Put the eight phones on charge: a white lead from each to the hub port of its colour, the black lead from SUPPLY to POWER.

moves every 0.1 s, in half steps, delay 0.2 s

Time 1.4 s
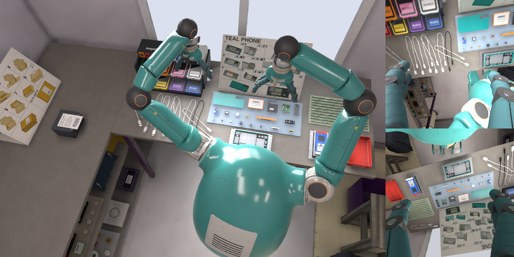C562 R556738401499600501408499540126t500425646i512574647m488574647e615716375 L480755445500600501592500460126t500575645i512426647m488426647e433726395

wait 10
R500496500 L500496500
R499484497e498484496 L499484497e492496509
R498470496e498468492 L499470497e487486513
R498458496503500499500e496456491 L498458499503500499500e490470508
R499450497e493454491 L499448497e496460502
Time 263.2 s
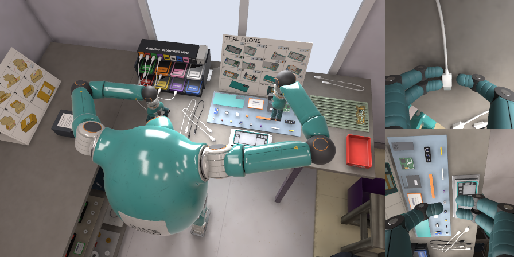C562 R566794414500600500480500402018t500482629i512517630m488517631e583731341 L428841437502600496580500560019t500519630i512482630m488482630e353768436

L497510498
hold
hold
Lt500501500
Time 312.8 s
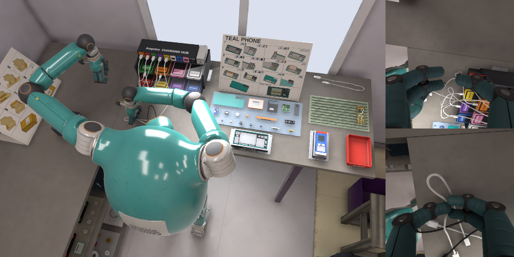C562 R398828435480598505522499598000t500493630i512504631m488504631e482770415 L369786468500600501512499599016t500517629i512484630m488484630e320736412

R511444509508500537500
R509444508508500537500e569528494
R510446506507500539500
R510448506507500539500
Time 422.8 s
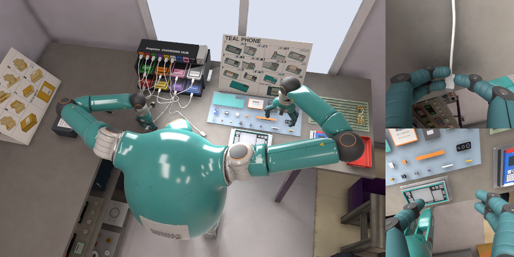C562 R570794406500600500592500462085t500449646i512550647m488550647e600722339 L414836425498600497581500442007t500514629i512493630m488487630e344765410

L540438507500442500500t500488493m500510495
L542436511500432500500i500510495
L543440514502428501500t500487492i500511494m500511495
L539444521502428501500t500486492
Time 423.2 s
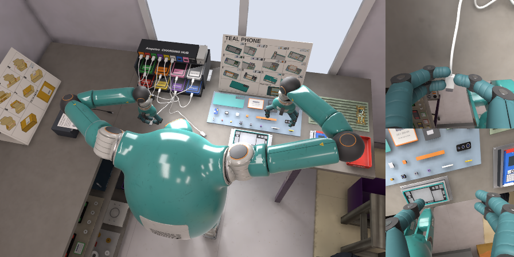C562 R570794406500600500592500462085t500449646i512550647m488550647e600722340 L422824427500600497596500473007t500514630i512493631m488487630e348764415

L537450527502426501500
L534458532501426503500e536490533
L532464536501426503500
L530466539502426501500
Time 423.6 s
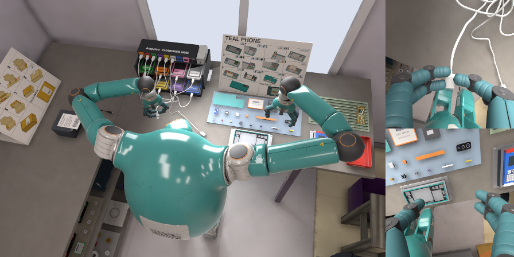C562 R570794406500600500592500462085t500449646i512550647m488550647e600722340 L430813432501600499596500528007t500514630i512493631m488487631e356763422

L529470541502426501500e531478526
L528470542502426501500e530464527
L527472544501426503500e532472524
L524476545501426503500e533486522
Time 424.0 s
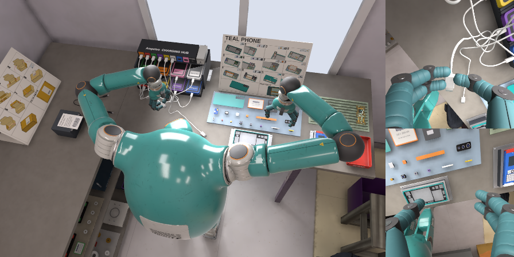C562 R570793406500600500592500462085t500449646i512550647m488550647e600722340 L437805440500600500566500575007t500514630i512493631m488487631e363760428

L523478547502426501500e530470520
L521484550501426503500e528470519
L518486555501426503500e532480517
L515498558501426503500
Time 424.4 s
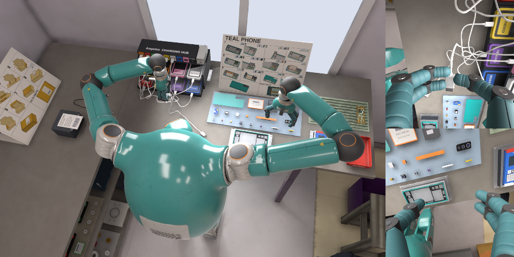C562 R570794406500600500592500462085t500449646i512550647m488550647e600722340 L442800451499600500516500599007t500514630i512493631m488487631e370754434

L511502560502426501500
L510506562502426501500
L511510563501428503500
L513512568501428503500
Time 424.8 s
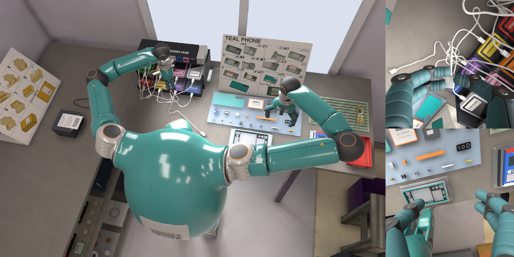C562 R570794406500600500592500462085t500449646i512550647m488550647e600722340 L446799463498600499461500592007t500514630i512493631m488487631e377752437

L515514572501426503500
L515516576499428502500
L516518582500432500500
L516514579502448501500
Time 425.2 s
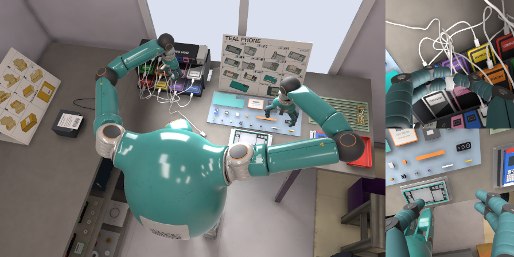C562 R570794406500600500592500462085t500449646i512550647m488550647e600722340 L449802479498600496418500557007t500514630i512493631m488487631e387753440

L515512572502464501500
L511508556502482501500
L506506536
L502502520
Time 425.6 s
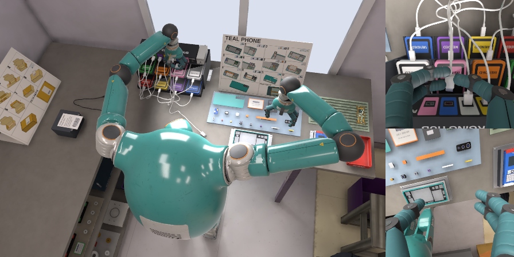C562 R570794406500600500592500462085t500449646i512550647m488550647e600722340 L452805495499600495403500524007t500514630i512493631m488487631e402752442

hold
hold
hold
L504502505504500500500t500485491i500512493m500512494
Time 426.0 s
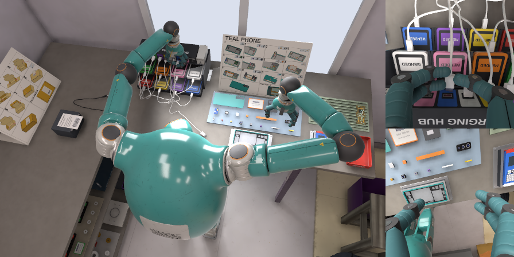C562 R570794406500600500592500462085t500449646i512550647m488550647e600722340 L453805499499600496403500524007t500514630i512493631m488487631e408751442

L509500512509500501500
L508500514
L504500512503500499500
L502502513504500498500
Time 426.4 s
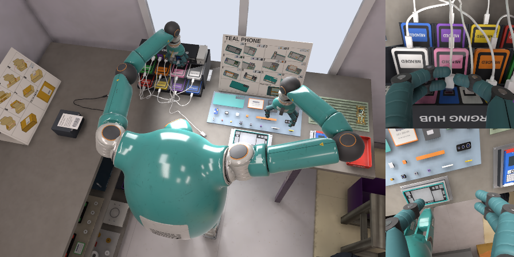C562 R570794406500600500592500462085t500449646i512550647m488550647e600722340 L454805500498600499403499524007t500514630i512493631m488487631e408751442

L501502514505500496500
L501502517505500496500
L504504521505500496500
L504504524505500496500
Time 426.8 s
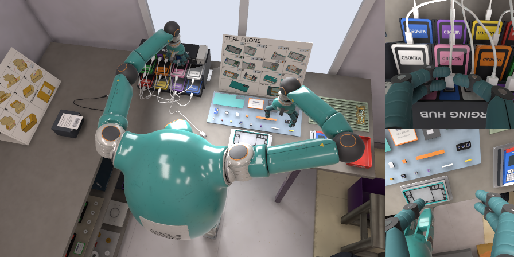C562 R570793406500600500592500462085t500449646i512550647m488550647e600722340 L454805501500600501403500524006t500514630i512493632m488487631e409751442

L503504523503502495500
hold
hold
hold
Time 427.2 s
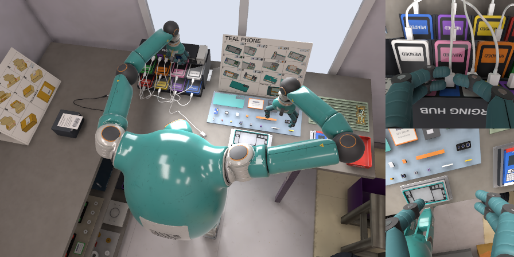C562 R570793406500600500592500462085t500449646i512550647m488550647e600722340 L455805503502600503403502524006t500514630i512493632m488488631e409751442

L501502510t500485490
L502502501t500490493i500507494m500508495
L501502498t500499497i500497497m500500498
L499498497t500505499i500490499m500495500
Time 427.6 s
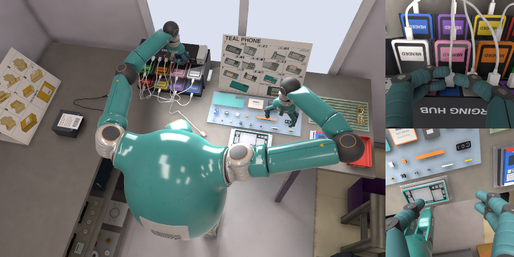C562 R570794406500600500592500462085t500449646i512550647m488550647e600722340 L455805503502600504403501524006t500514630i512493632m488488631e408751442

L500484493t500506500i500489500m500494500
L500466481t500507501i500490501m500494500
L502454454500506500500t500503500i500495500m500497500
L505456426500514500500i500499500
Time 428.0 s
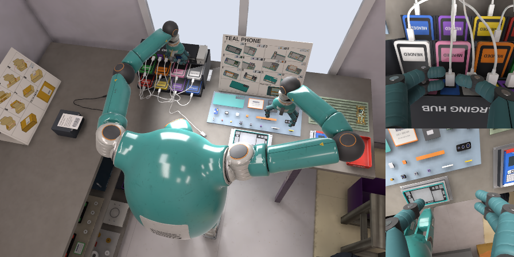C562 R570794407500600500592500462085t500449646i512550647m488550647e600722340 L455803502503600504403502524017t500518629i512484631m488483631e406751442

L513470405498530499500t500499500
L520484393497548501500
L529502389497560501500
L536516393497568501500
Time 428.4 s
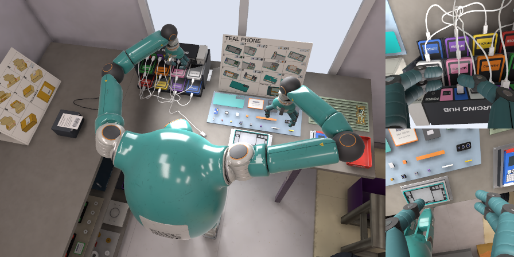C562 R570793406500600500592500462085t500449646i512550647m488550647e600722339 L456795485504600504408502540021t500520629i512481631m488481631e395749441

L537524399497574501500
L538524401500576500500
L538524406500574500500
L534528411497574501500
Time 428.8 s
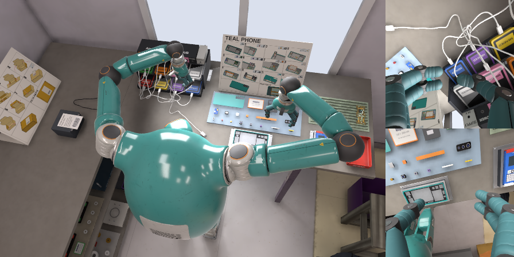C562 R570794406500600500592500462085t500449646i512550647m488550647e600722339 L464798462504600502441501581021t500519630i512482631m488481631e391752441

L535534414497576501500
L534540416498574499500
L533552417500574500500
L532564419500574500500
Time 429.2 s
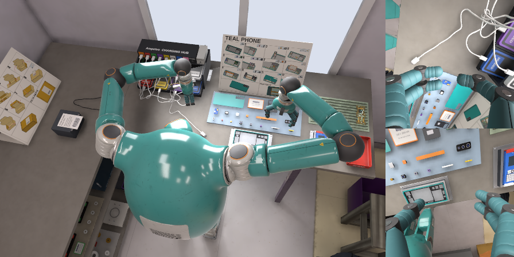C562 R570794406500600500592500462085t500449646i512550647m488550647e600722339 L472805442504600500495500600021t500519630i512482631m488481631e395756441

L533570422501570498500
L531570428501562498500
L523568442498550499500
L517562456498538499500
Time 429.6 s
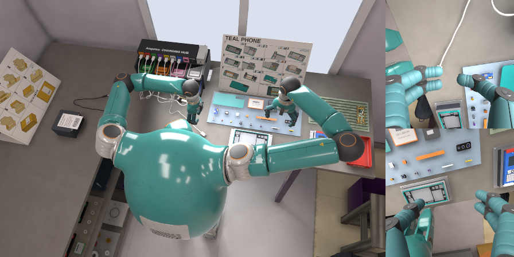C562 R570794406500600500592500462085t500449646i512550647m488550647e600722340 L479819425503600499547500588021t500519630i512482631m488481631e403764440

L510550476500524500500
L503536490500514500500
L501520498
hold
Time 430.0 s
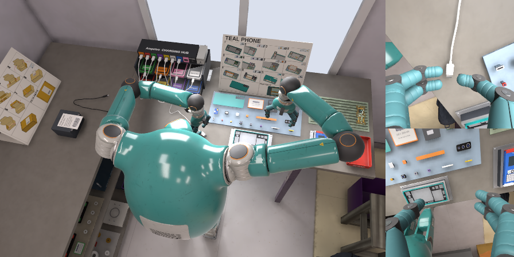C562 R570794406500600500592500462085t500449646i512550647m488550647e600722340 L482832417502600497568500573021t500519630i512482631m488481631e409771438

hold
hold
L500518500m500501500
L502536501
L502542501
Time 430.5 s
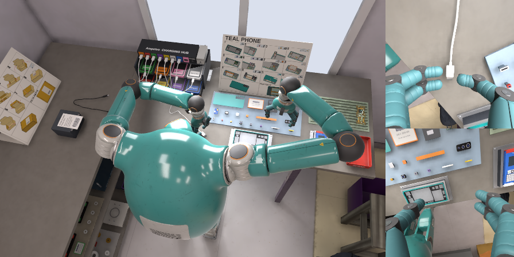C562 R570794406500600500592500462085t500449646i512550647m488550647e600722339 L482833417503600497569500572021t500519630i512482631m488481631e409772437

L500534500
L500520500
hold
L500502500
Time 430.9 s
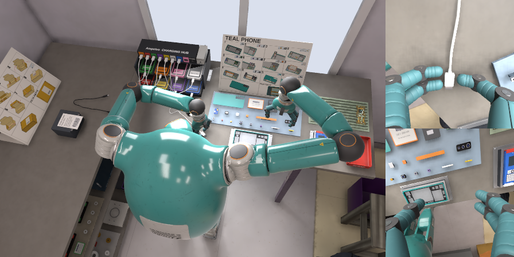C562 R570794406500600500592500462085t500449646i512550647m488550647e600722340 L482841417503600497569500573020t500519630i512482631m488482630e409776436

hold
Lt500496500i500504500m500504500
Lt500495500i500505500m500505500
L499504502
Lt500497500i500504500m500505500
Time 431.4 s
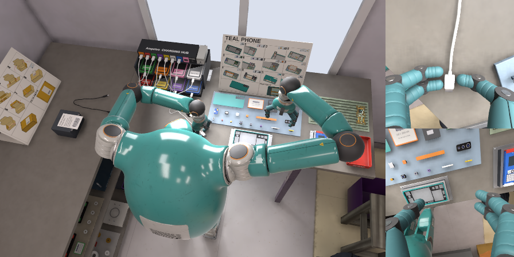C562 R570794406500600500592500462085t500449646i512550647m488550647e600722340 L482842417503600497569500573017t500518629i512483630m488484631e409777435

Lt500502500i500504501m500499500
Li500504501m500499500
Li500504501
Li500504501
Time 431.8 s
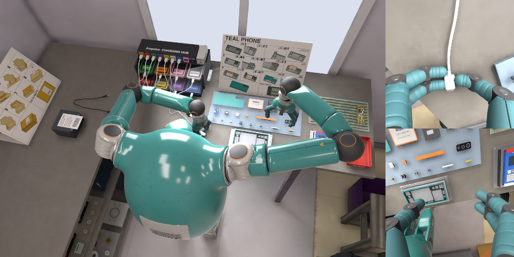C562 R570794406500600500592500462085t500449646i512550647m488550647e600722340 L482842417503600497569500572011t500516629i512489630m488486631e409777435

Li500504501
L500502500i500504501
L500500500t500497499i500501500m500502499
L500492500t500492496i500504497m500506497
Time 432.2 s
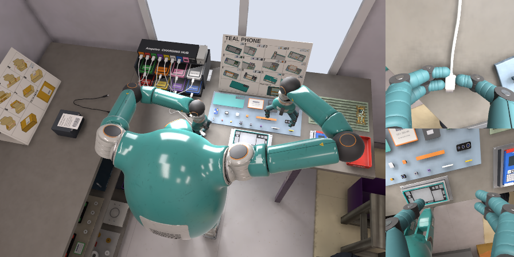C562 R570794406500600500592500462085t500449646i512550647m488550647e600722340 L482842417503600497569500572011t500517629i512493630m488485631e409777435

L499480502t500487493i500507495m500510495
L499474502t500487493i500509494m500511495
L500478500t500488494i500509495
L500486500
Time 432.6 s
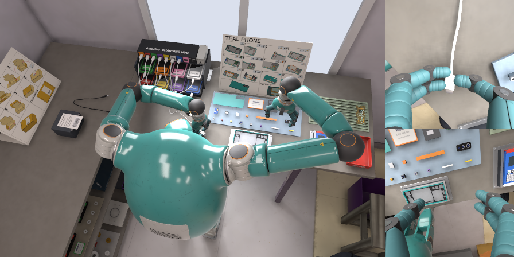C562 R570794406500600500592500462085t500449646i512550647m488550647e600722340 L482839417503600497569500572007t500514628i512493630m488487630e408776436

hold
L500500500i500510495
Lt500488494
L500502500
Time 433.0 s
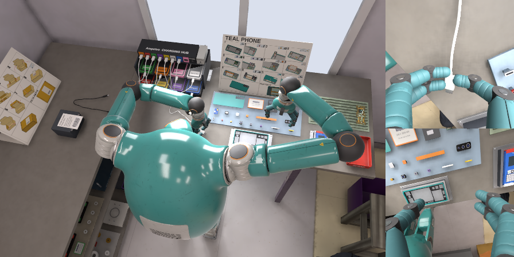C562 R570794406500600500592500462085t500449646i512550647m488550647e600722339 L482837417503600497569500572006t500513628i512493630m488487631e408774437

L500510500502500501500
L500520500505500503500m500512494
L501522498505500503500
L501520498504500505500
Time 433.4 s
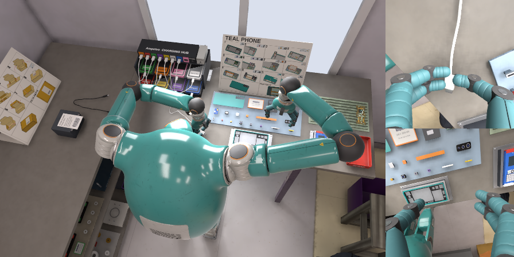C562 R570794406500600500592500462085t500449646i512550647m488550647e600722339 L482838417502600498569500572006t500513629i512493631m488486631e409774436

L500512500
hold
hold
Lt500490494i500509494m500510494
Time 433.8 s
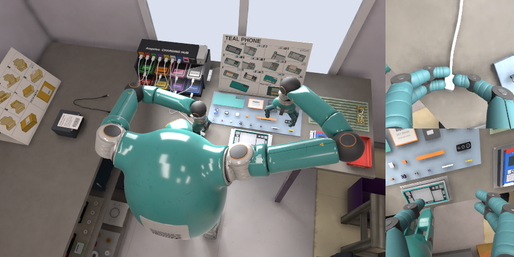C562 R570794406500600500592500462085t500449646i512550647m488550647e600722339 L482841417499600501569500573006t500513629i512493631m488487631e411776436

L499504502500502500500t500497497i500500497m500504497
Lt500505500i500490499m500496499
L499502502t500508501i500487500m500493500
L499490502498500496500t500509502i500487501m500493500
L500476500496500495500i500493501
L502472501496500495500t500502500m500498500
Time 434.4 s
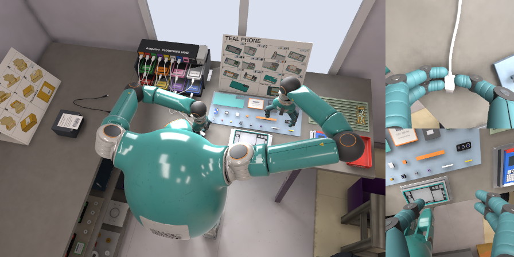C562 R570794406500600500592500462085t500449646i512550647m488550647e600722340 L482842417499600501570500572014t500517628i512486629m488484630e411776436

L502476501
L500486500498500499500t500499500
L500494500498500499500
hold
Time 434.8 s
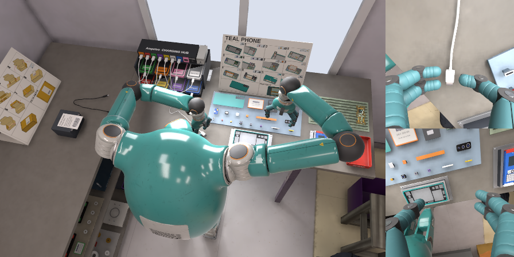C562 R570794406500600500592500462085t500449646i512550647m488550647e600722339 L482837417503600498570499572026t500522629i512479630m488479630e409774437

hold
hold
hold
L500502500i500501500m500501500
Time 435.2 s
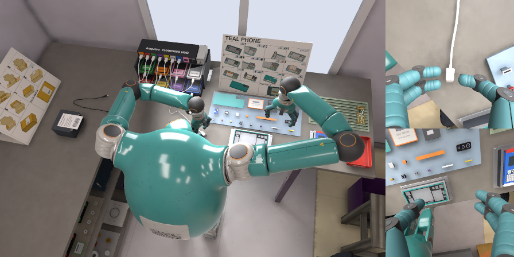C562 R570794406500600500592500462085t500449646i512550647m488550647e600722339 L482836417503600497570500572025t500521630i512479630m488479630e408774437

L500514500t500499500
L502524501t500495497i500504498m500504498
L502528501t500498499i500501500m500501500
L500524500t500495497i500504498m500505498
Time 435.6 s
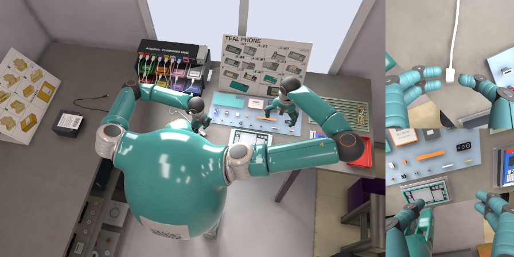C562 R570794406500600500592500462085t500449646i512550647m488550647e600722339 L482837417503600498570500572024t500521630i512480630m488480630e408774436

L500514500t500500501i500500501m500500501
Lt500496499i500504499m500504499
Lt500501501i500500501m500500501
Lt500502502i500499501m500499501
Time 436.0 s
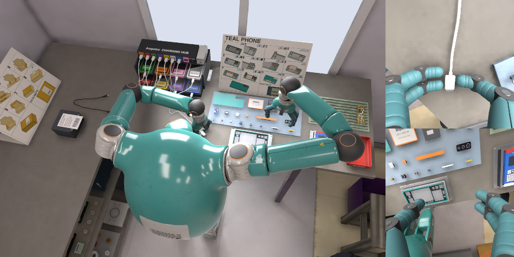C562 R570794406500600500592500462085t500449646i512550647m488550647e600722340 L482842417503600497570500572017t500517627i512483629m488483629e408777436

Lt500503502
Li500499501
hold
L501502498
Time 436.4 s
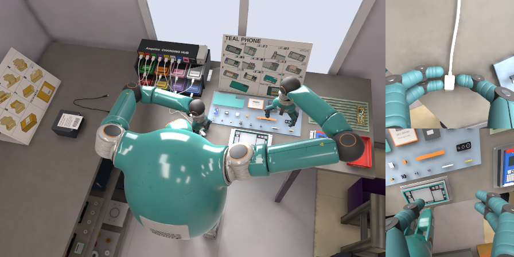C562 R570794406500600500592500462085t500449646i512550647m488550647e600722339 L482842417503600497570500572019t500519630i512483630m488482631e409777435

hold
L501504498
hold
Li500499501
hold
Lt500499500m500501500
Lt500495500i500504501m500505500
hold
Li500504501m500505500
Lt500502500i500504501m500501500
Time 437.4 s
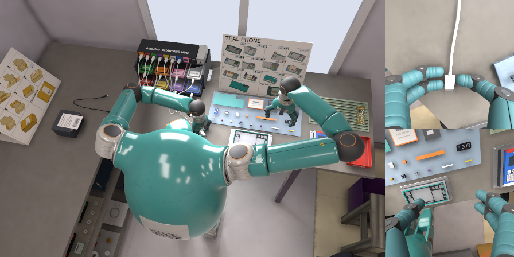C562 R570794406500600500592500462085t500449646i512550647m488550647e600722340 L483842417503600498570500572015t500517629i512484630m488484631e409777435

Li500504501
Li500504500
Li500504501m500499500
Li500504501
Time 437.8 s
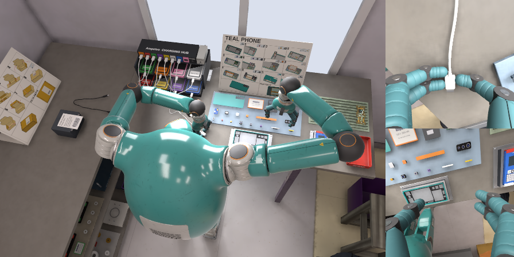C562 R570794406500600500592500462085t500449646i512550647m488550647e600722340 L483842417503600497570500572012t500517629i512489630m488486631e409777435

Li500504501
Lt500499501i500502501m500501500
Lt500494498i500502499m500505498
Lt500489495i500506496m500509496
